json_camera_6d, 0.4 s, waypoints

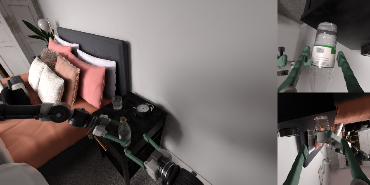R -7 244 532, -62 -16 77, -76 38 -53, 100. L -73 225 617, 86 42 29, 1 -57 82, 82. Camera 625, 0 -82 -58
{"right": {"position": [-0.007, 0.244, 0.532], "rotation": [0.202, 0.912, 0.356, -0.761, 0.376, -0.529], "gripper": 0.100}, "left": {"position": [-0.073, 0.225, 0.617], "rotation": [-0.512, 0.703, 0.494, 0.008, -0.571, 0.821], "gripper": 0.082}}

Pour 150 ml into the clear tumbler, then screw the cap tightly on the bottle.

{"right": {"position": [-0.007, 0.244, 0.532], "rotation": [0.202, 0.912, 0.357, -0.761, 0.376, -0.529], "gripper": 0.100}, "left": {"position": [-0.095, 0.221, 0.615], "rotation": [-0.513, 0.702, 0.493, 0.008, -0.571, 0.821], "gripper": 0.082}}
